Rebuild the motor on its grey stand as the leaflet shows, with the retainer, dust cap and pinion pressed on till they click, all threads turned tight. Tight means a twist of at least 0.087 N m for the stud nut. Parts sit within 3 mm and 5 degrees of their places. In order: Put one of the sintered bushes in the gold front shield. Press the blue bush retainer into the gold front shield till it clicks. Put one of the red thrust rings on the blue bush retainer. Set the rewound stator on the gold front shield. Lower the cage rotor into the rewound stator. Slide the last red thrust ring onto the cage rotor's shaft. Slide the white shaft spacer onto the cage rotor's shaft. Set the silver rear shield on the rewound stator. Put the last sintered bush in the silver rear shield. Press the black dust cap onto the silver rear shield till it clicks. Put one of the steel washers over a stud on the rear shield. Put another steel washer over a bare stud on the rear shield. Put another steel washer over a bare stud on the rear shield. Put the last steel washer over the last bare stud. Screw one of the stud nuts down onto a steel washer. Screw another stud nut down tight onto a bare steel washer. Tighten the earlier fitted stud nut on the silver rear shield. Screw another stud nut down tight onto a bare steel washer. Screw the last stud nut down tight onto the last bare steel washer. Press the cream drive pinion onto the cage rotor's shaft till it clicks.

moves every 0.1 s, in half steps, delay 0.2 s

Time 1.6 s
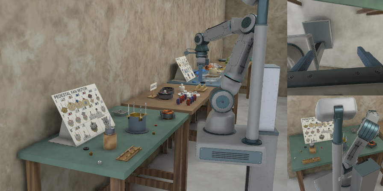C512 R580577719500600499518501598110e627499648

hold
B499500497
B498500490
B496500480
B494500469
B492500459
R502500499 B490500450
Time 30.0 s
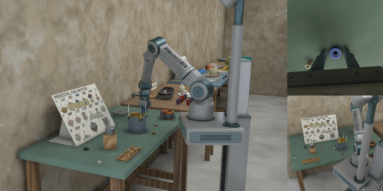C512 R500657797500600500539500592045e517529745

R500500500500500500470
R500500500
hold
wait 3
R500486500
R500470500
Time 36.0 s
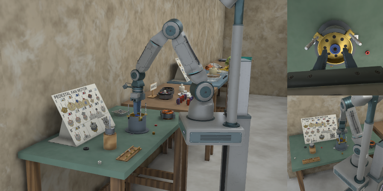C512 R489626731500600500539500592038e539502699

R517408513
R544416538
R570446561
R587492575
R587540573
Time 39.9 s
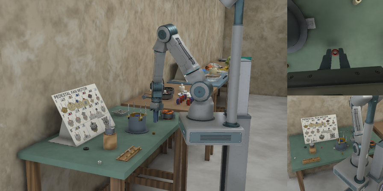C512 R519646755500600500539500592017e533507722

R476382478
R467384471
R454392460
R442404451
R426428440
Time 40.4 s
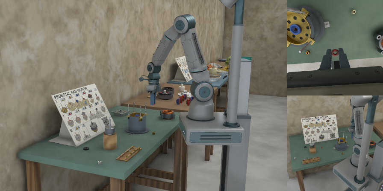C512 R511616748500600500539500592017e557495706

R416454430
R416500428498500501500
R427544437e419522459
R457580464
R483594487
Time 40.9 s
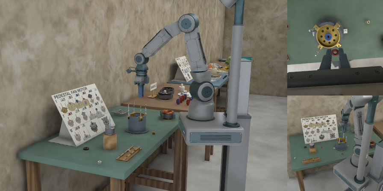C512 R491610732500600500539500592017e552497700

R500584500
R501564504
R501534502
R502512499500500500500
R502500499
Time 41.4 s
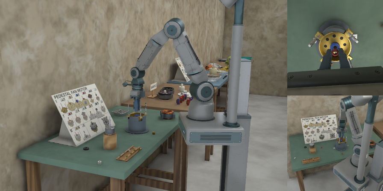C512 R489628731500600500539500592017e537503697

hold
R498502501
R500510500
R500520500
R500522500
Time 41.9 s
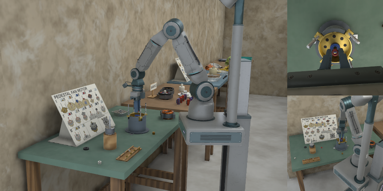C512 R489629731500600500539500592017e536503697

R500518500
R500514500
R500510500
hold
hold
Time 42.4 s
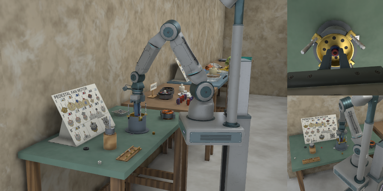C512 R489633730500600500539500592017e532505698

R500502500500500500509
hold
hold
hold
R500490500
R500468500
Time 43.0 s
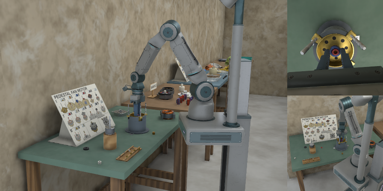C512 R489634730500600500539500592026e532505698

R500442500
R500422500
R500418500
R501426502
R501450502
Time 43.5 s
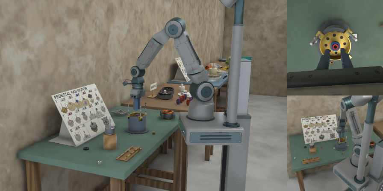C512 R489620730500600500539500592026e544499698

R500476500
hold
hold
hold
R512488517500498500540
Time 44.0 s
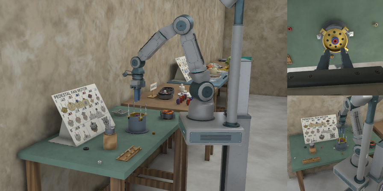C512 R489612730500600500539500592026e550497699

R527476538500494500540
R549480568500488500540
R566494592500484500540
R576508604500482500532
R579518609502482499500
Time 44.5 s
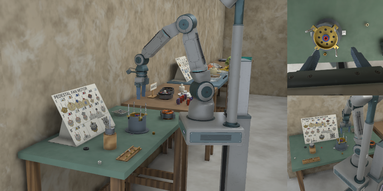C512 R499608743500600500532500595107e556495704

R579526609502482499500
R579532609501482497500
R578536609501482497500
R576540606502482499500e451524556
R576546604502482499500
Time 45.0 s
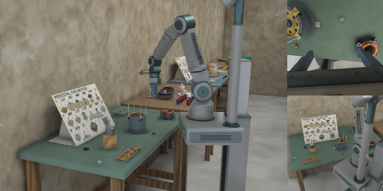C512 R520615771500600500516500599110e551498714

R574554600502482499500
R569562595502484499500
R561568583500486500500
R542566558500490500500
R525556532502494499500
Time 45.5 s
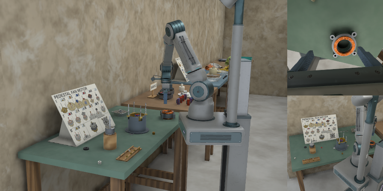C512 R538630796500600499501501600110e541507736

R510532511
hold
R498500501
hold
R498502501
R497518499
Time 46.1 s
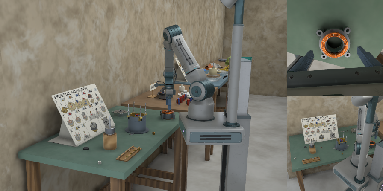C512 R542638800500600500498500600110e540511744

R495536497500502500500
R495552497
R497560499
R500552500
R501538502e491522524
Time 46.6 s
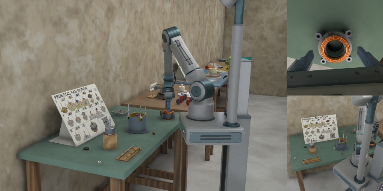C512 R541646800500600500499500600110e537517750

R500518500e493512511
hold
hold
R500500500
R500500500500500500460
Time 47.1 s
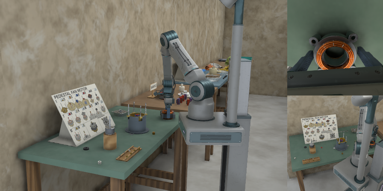C512 R541653800500600500499500600110e536520754

R500500500500500500460
R500500500500500500460
R500500500500500500490
R500500500500500500490
R500500500500500500490
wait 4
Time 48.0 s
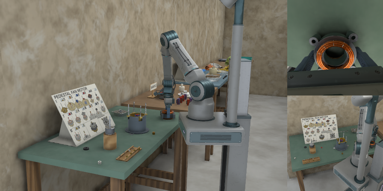C512 R541653800500600500499500600096e536520754

R500486500
R500468500
R497436497
R492410488500502500500
R481392475500504500500
R473394462501506502500
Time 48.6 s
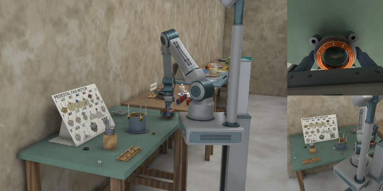C512 R540645800500600500499500600096e537514746

R464404448501508502500
R457416438500510500500
R449426433500512500500e525468414
R447434427500512500500e534472424
R443442422501512502500
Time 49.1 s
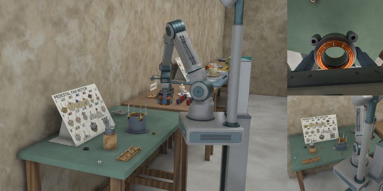C512 R532622788500600500506500600096e544501723

R442448420501512502500
R442454418500514500500
R439460417500514500500
R437464417499514503500
R439468415499512503500
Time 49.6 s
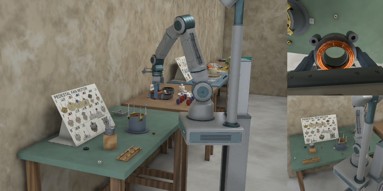C512 R517610767501600500519499598096e556496709

R439472415500512500500
R438476413500514500500
R436482413498514501500
R439490415498514501500
R446500425499512503500
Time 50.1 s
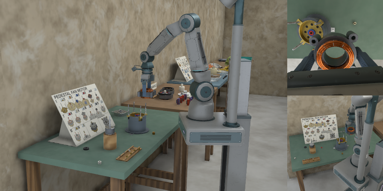C512 R500605745500600501531499595096e559495704

R457510438501508502500
R476512466500504500500
R492510488
hold
R503494503
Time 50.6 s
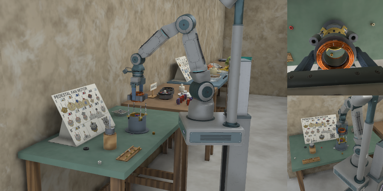C512 R489608730500600500538500592096e552497699

hold
R500492500
R500494500
R500500500500502500500
R502508499
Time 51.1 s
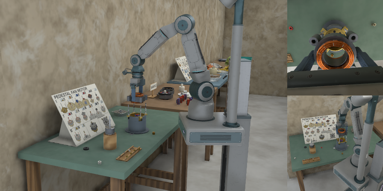C512 R489609730500600500538500592096e552497699

R502512499
R502512499
R502510499
R500512500
R501520502e476510491
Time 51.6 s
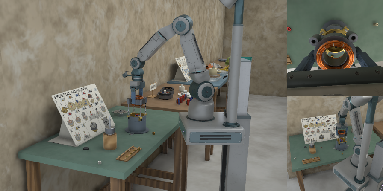C512 R489614730500600500539500592096e548498698

R500532500
R502536499
R502534499
R502534499
R500532500
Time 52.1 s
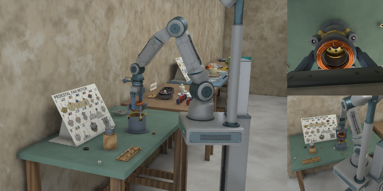C512 R489623730500600500539500592096e540501697

R502522499
R502510499
R502506499
R500504500
R500500500
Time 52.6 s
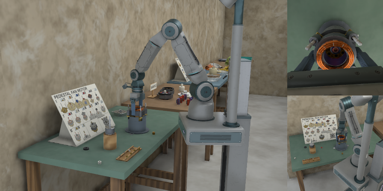C512 R489631730500600500539500592096e534504697

hold
R502500499
hold
R500492500
hold
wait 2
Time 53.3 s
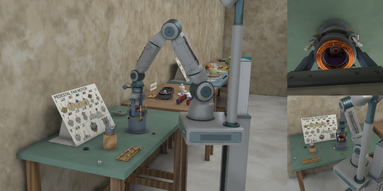C512 R489631730500600500539500592096e534504697

R500500500500500500510
hold
R502498499
R502482499
R502458499
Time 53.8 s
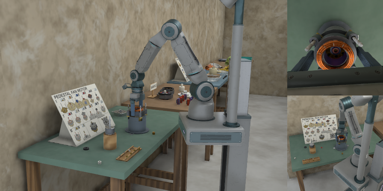C512 R489631730500600500539500592106e534504697

R502424499
R501396497
R487406466500498500500
R467436424500496500500
R453466393500494500500
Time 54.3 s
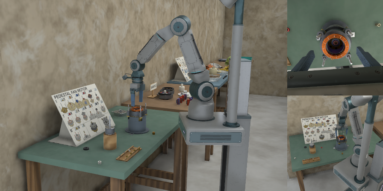C512 R488611728500600500539500592106e550497697

R450480384500494500500
R450488384498494501500
R450492384497494499500
R450494384499494498500
R450494384500494500500
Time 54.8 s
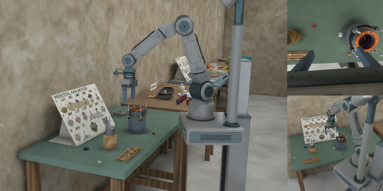C512 R475605699500600500534500594106e548499689

R450496384498494501500e469526445
R450500384498494501500
R451504388
R455504395499496503500
R464508415498494501500
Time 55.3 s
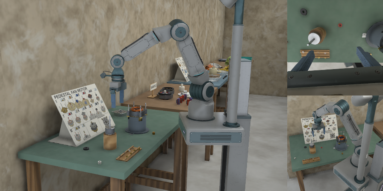C512 R461605669501600501530499596106e539506675

R473510437
R484508465
hold
R500500500
hold
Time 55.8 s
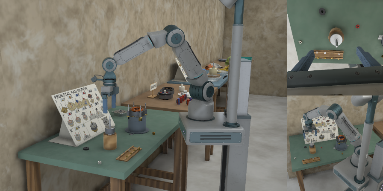C512 R455607655501600500527500596106e534512668

R501502502501500502460
R501512504501500502460
R502526508500500500460
R501544508500498500460
R499556504500500500473
